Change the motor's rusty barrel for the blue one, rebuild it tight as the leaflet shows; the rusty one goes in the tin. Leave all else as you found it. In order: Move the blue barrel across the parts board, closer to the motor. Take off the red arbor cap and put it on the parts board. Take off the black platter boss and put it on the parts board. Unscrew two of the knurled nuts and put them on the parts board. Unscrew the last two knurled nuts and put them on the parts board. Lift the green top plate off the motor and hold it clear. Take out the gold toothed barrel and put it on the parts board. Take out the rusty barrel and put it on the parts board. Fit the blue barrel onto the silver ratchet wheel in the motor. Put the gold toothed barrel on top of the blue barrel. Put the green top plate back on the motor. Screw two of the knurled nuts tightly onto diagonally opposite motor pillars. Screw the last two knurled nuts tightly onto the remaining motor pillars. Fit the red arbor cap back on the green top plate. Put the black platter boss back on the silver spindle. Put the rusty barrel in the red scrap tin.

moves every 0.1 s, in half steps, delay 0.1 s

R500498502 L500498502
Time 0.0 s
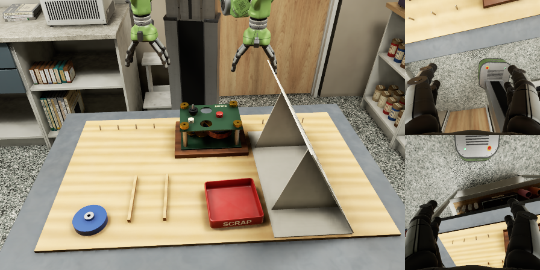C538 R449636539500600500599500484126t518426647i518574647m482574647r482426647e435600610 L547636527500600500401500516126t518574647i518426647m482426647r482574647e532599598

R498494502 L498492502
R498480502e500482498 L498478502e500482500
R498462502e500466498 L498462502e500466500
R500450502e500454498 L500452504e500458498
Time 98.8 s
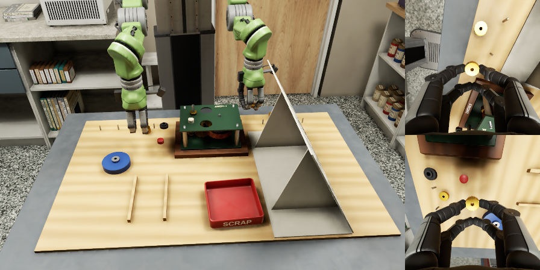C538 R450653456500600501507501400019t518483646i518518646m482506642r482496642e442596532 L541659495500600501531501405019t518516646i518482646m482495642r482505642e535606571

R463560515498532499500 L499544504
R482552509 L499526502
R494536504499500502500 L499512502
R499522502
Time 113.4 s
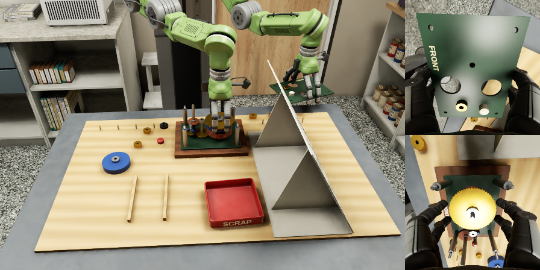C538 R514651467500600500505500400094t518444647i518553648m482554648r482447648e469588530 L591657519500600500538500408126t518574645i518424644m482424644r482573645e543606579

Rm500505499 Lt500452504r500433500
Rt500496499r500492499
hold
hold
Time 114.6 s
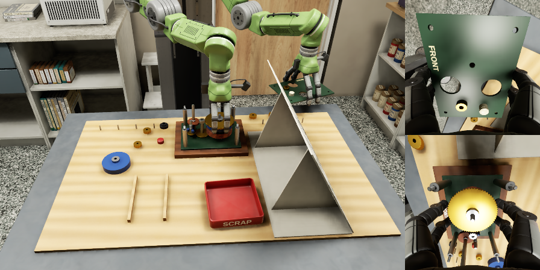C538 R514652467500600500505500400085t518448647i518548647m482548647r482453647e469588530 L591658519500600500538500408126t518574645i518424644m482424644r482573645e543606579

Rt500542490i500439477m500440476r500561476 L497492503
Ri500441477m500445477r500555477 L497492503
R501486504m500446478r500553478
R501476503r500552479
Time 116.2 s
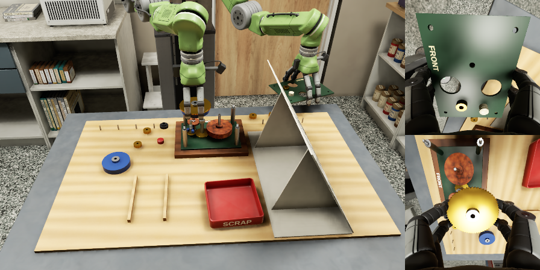C538 R492633455500600500505500400074t519455646i518544646m482541646r482460646e461580526 L591657519500600500538500408126t518574645i518424644m482424644r482573645e543606579

R406502453
R409516456
R419536459
R436564470
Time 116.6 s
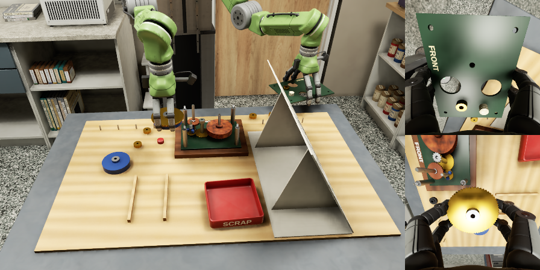C538 R473636445500600501505501400074t519455646i518544646m482541646r482461646e453580520 L591657519500600500538500408126t518574645i518424644m482424644r482573645e543606579

R454584480
R467592486 Lt500450504i500567501r500435501
R475586492
R486574497
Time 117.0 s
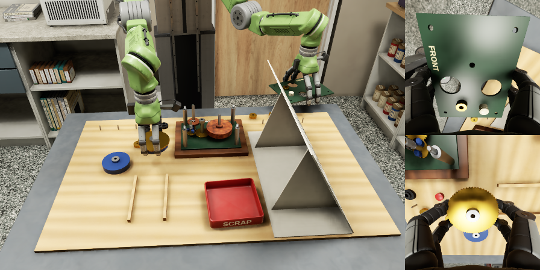C538 R463655440500600501505501400074t519455646i518544646m482541646r482461646e448586515 L591657519500600500538500408126t518574645i518424644m482424644r482573645e543606579

R494558500
R499538504
R501522504
hold
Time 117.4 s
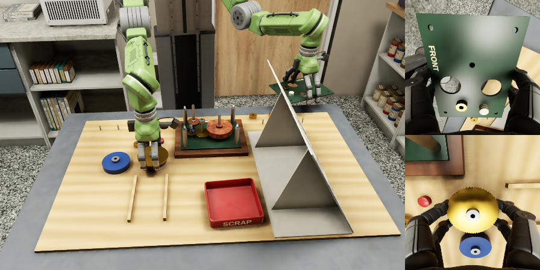C538 R462667439500600501505501400074t519455646i518544646m482541646r482461646e448590514 L591657519500600500538500408126t518574645i518424644m482424644r482573645e543606579

hold
R499494502
hold
hold
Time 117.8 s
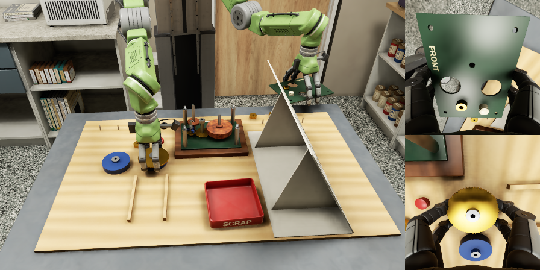C538 R462668439500600500505500400074t519455646i518544646m482541646r482461646e448590514 L591657519500600500538500408126t518574645i518424644m482424644r482573645e543606579

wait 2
R499494504
R501494504i501442477m501446478r501552479
Ri501442477m501446478r501552479
Ri501442477m501446478r501552479
Ri501442477m501446478r501552479
Ri501442477m501446478r501552479
R499496504t499526496i501459490m501462490r501536490 Lt500449504r500436501
Rt500506500i500490500m500490500r500509500
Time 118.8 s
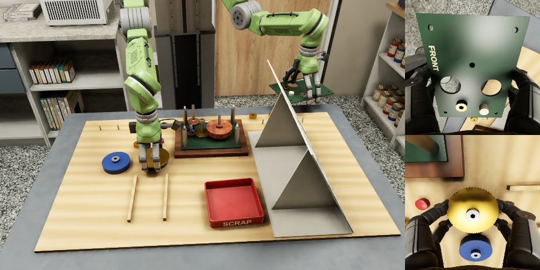C538 R463668439500600500505500400074t519455646i518544646m482541646r482461646e448590514 L591657519500600500538500408126t518574645i518424644m482424644r482573645e543606579

R497496503t500499500i500500501m500500501r500500501
Rt500499500i500501500m500501500r500499500
Rt500499500i500501500m500501500
Rt500499500i500501500m500501500r500499500
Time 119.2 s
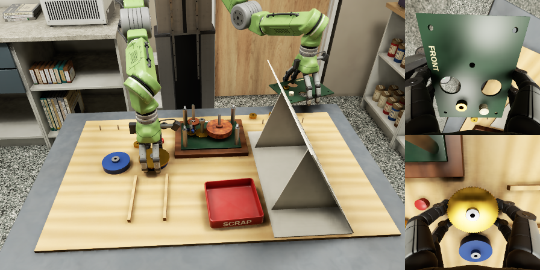C538 R463668439500600500505500400080t519452646i518547647m482544647r482457647e448590514 L591657519500600500538500408126t518574645i518424644m482424644r482573645e543606579

Rt500495500i500505500m500508500r500492500
Rt499488500i500512499m500515499r500484499
Rt499487500i500514499m500518499r500481499
Rt499494500i500508499m500510499r500489499
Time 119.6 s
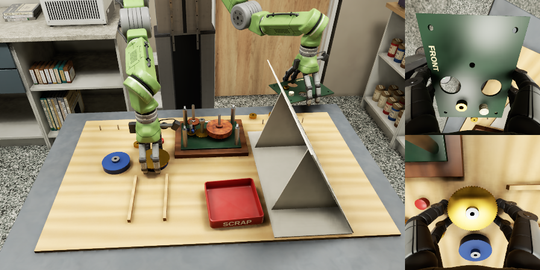C538 R463668439500600500505500400087t519448646i518551647m482548647r482453647e448590514 L591657519500600500538500408126t518574645i518424644m482424644r482573645e543606579

R499500504t499500500i500501500m500502500r500497500
Rt500502500r500502500
hold
hold
R497494503
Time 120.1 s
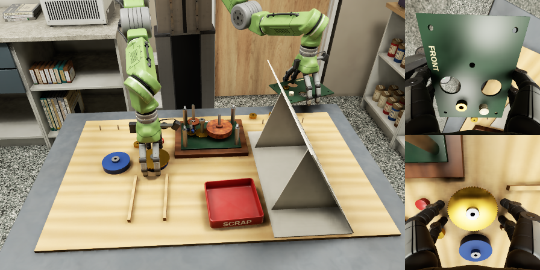C538 R463668439500600500505500400103t518440647i518560646m482560647r482440646e448590514 L591657519500600500538500408126t518574645i518424644m482424644r482573645e543606579

R497482503
R499468504
R504448506 Lm500569501r500437502
R510428508
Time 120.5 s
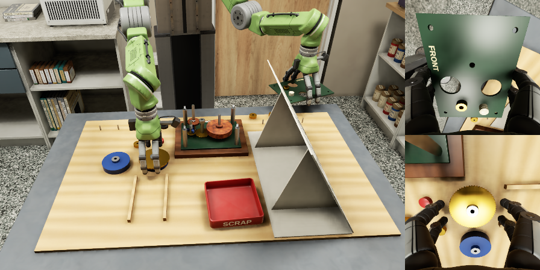C538 R463664439500600500505500400103t518440647i518559647m482560647r482440646e448590515 L591657519500600500538500408126t518574645i518424644m482424644r482573645e543606579

R519408513
R527400520
R536400525
R549412530
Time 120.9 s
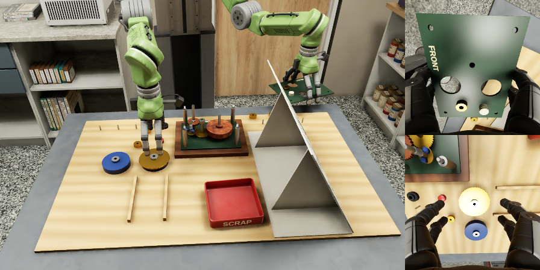C538 R467647441500600499505499400103t518440647i518559647m482559647r482441646e449584517 L591657519500600500538500408126t518574645i518424644m482424644r482573645e543606579

R570442541
R588470551
R595490556
R597496556
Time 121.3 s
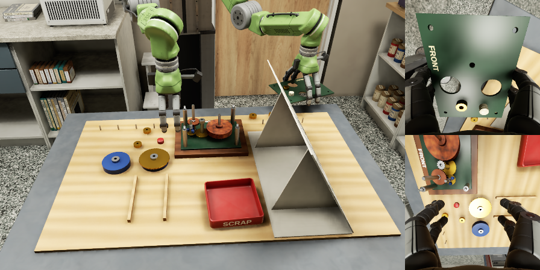C538 R481634449500600499505499400103t518440647i518559647m482559647r482441646e455578522 L591657519500600500538500408126t518574645i518424644m482424644r482573645e543606579

R597498556
R593498555
R588500551503500499500
R573510546
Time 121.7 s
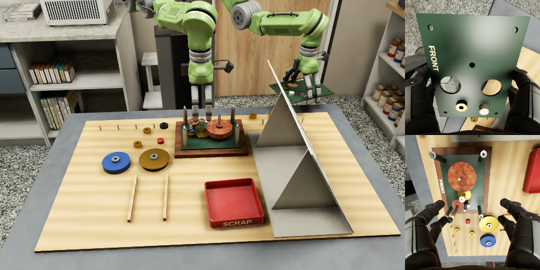C538 R502633460500600500505500400103t518440647i518559647m482559647r482441646e464577528 L591657519500600500538500408126t518574645i518424644m482424644r482573645e543606579

R547526531
R520536515 Lt500448504r500438502
R502522505
R497506503
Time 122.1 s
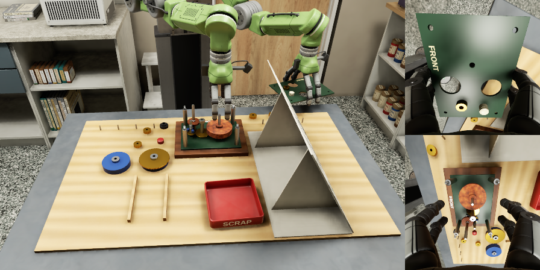C538 R514638467499600501505501400103t518440647i518559647m482559647r482441646e469578530 L591657519500600500538500408126t518574645i518424644m482424644r482573645e543606579

hold
R497498503
hold
hold
hold
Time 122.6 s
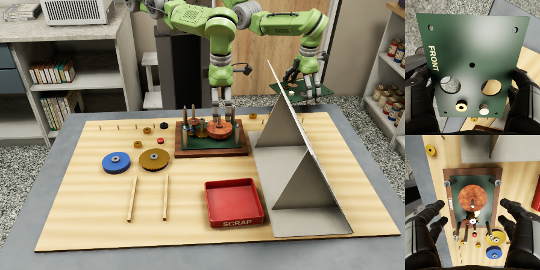C538 R514639467500600501505501400103t518440647i518559647m482559647r482441646e469579530 L591657519500600500538500408126t518574645i518424644m482424644r482573645e543606579

hold
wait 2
R495498502
hold
hold
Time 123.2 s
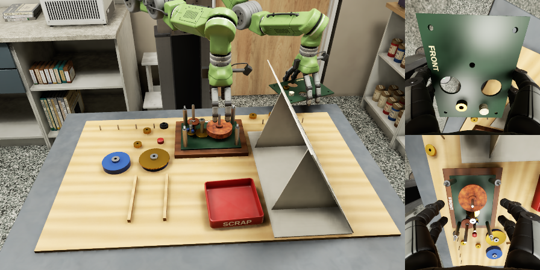C538 R514639467500600501505501400103t518440647i518559647m482559647r482441646e469579530 L591657519500600500538500408126t518574645i518424644m482424644r482573645e543606579

R497532503498500499500i500499500m500499500r500502500
R497564503t500504500i500496500m500496500r500504500
R495576502
R496568501t500504501i500493501m500493501r500508501
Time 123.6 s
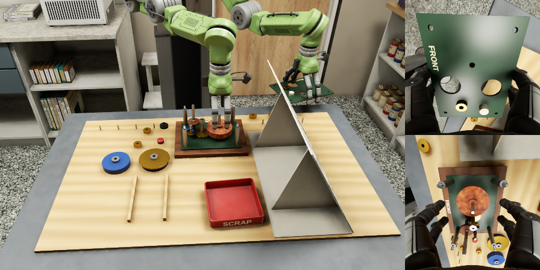C538 R514648467500600501505501400099t518442647i518557646m482557647r482443646e469582530 L591657519500600500538500408126t518574645i518424644m482424644r482573645e543606579

R497552501t500518501i500473500m500473500r500528500
R499534504t500501500i500498500m500498500r500502500
R497514503i500506499m500506499r500493499 Lt500447504r500439502
Rt500491499i500513499m500514499r500488499
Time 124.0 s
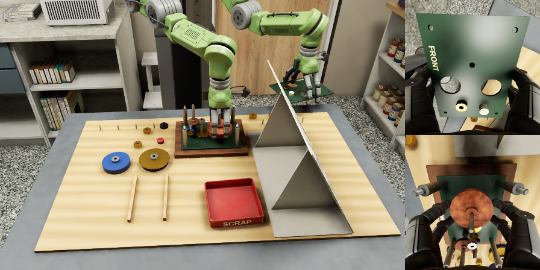C538 R514658467500600500505500400079t518451647i518546647m482545647r482454647e469586529 L591657519500600500538500408126t518574645i518424644m482424644r482573645e543606579

R497500501t500496499i500507499m500507499r500493499
Rt500499500i500502500r500498500
hold
hold
hold
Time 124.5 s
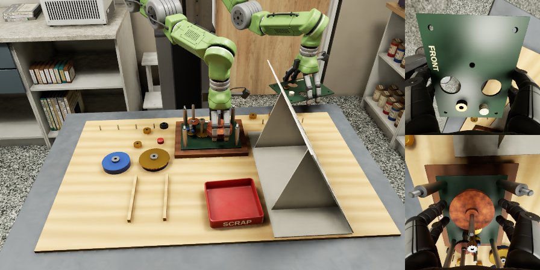C538 R514659466500600500505500400095t518445647i518555647m482555646r482445647e469587530 L591657519500600500538500408126t518574645i518424644m482424644r482573645e543606579

hold
Rt500507500i500495500m500494500r500506500
Rt500513500i500489500m500488500r500511500
Ri500488500m500487500r500512500
Ri500488500m500488500r500512500
Rt500492500i500495500m500495500r500505500
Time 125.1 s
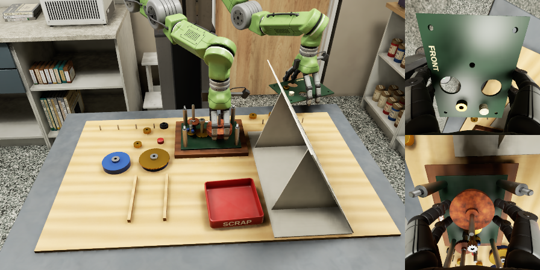C538 R514659467500600500505500400077t518454647i518547647m482546646r482453647e469587530 L591657519500600500538500408126t518574645i518424644m482424644r482573645e543606579

Rt500501500i500489499m500489499r500510499
Rt500519498i500465493m500465493r500535493
Rt500539491i500446479m500446479r500555479
Rt500541489i500441474m500442474r500561473
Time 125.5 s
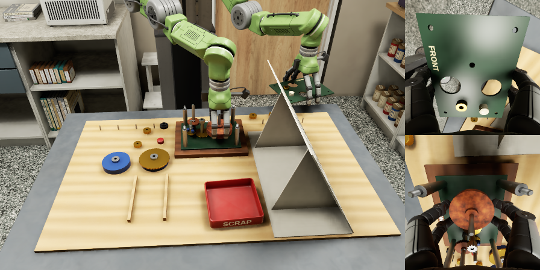C538 R513659466500600500505500400073t518454647i518543646m482541646r482456646e469587530 L591657519500600500538500408126t518574645i518424644m482424644r482573645e543606579

Lt500446503i500566502r500440502
R499490504m500444474
R499476504r500559474
R499464504
R499460504
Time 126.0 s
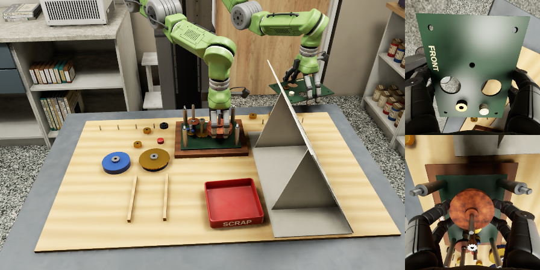C538 R513658466500600500505500400071t519456647i518542646m482539646r482458646e469587530 L591657519500600500538500408126t518574645i518424644m482424644r482573645e543606579

R499450504
R499436504
R499418504
R497402503e502466494
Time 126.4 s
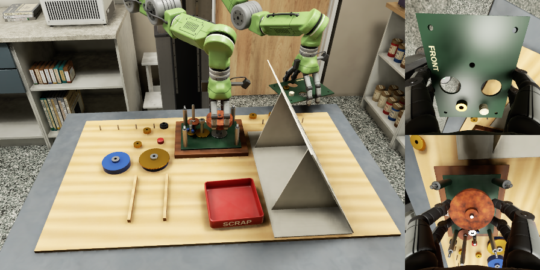C538 R513648466500600500505500400071t519456647i518542646m482539646r482458646e468583530 L591657519500600500538500408126t518574645i518424644m482424644r482573645e543606579

R472412501e491480497
R432444496e470498502
R399476493e452508509
R387492491e447506512 Le503498497
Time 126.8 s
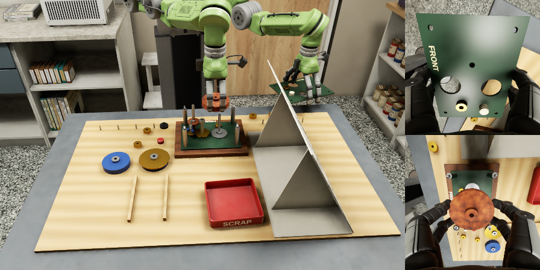C538 R508633466500600500505500400071t519456647i518542646m482539646r482458646e465579531 L591657519500600500538500408126t518574645i518424644m482424644r482573645e543606579

R384498492
R386500493
R388502493
R388508493 Lr500441502
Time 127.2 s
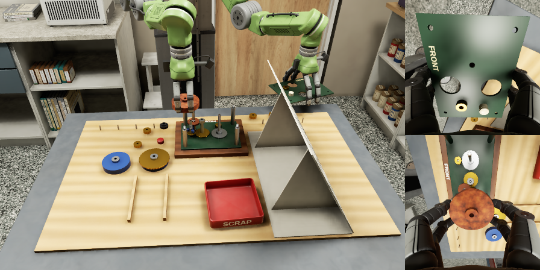C538 R484633464501600500505500400070t519456647i518542646m482539646r482458646e454582535 L591657519500600500538500408126t518574645i518424644m482424644r482573645e543606579

R390518494
R394528495
R394536495
R396538494
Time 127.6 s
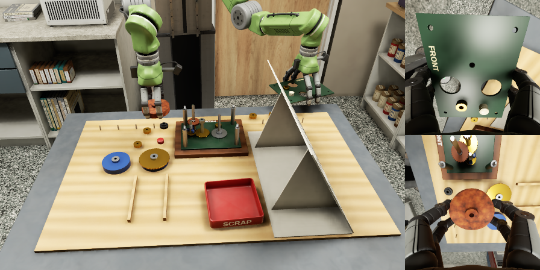C538 R462637462501600500505500400070t519456647i518542646m482539646r482458646e445585537 L591657519500600500538500408126t518574645i518424644m482424644r482573645e543606579

R396536494
R398536495e468530495 Le501496496
R398538495
R398536495
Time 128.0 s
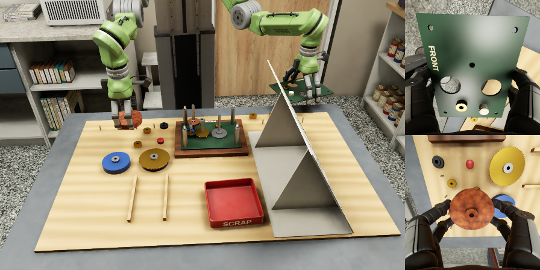C538 R440646460501600501505500400070t519456647i518542646m482539646r482458646e437591537 L591657519500600500538500408126t518574645i518424644m482424644r482573645e543606579

R401536493
R406542495
R425546497
R456550500
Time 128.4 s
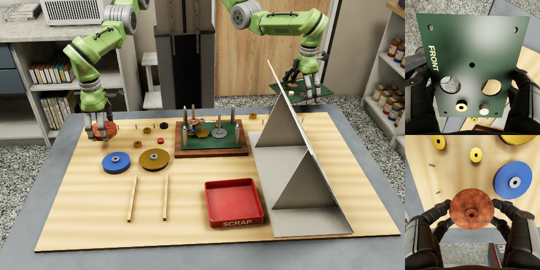C538 R419656459501600501505501400070t519456647i518542646m482539646r482458646e430595535 L591657519500600500538500408126t518574645i518424644m482424644r482573645e543606579

R483546500
R497534501
R501518503 Lr501442503
hold
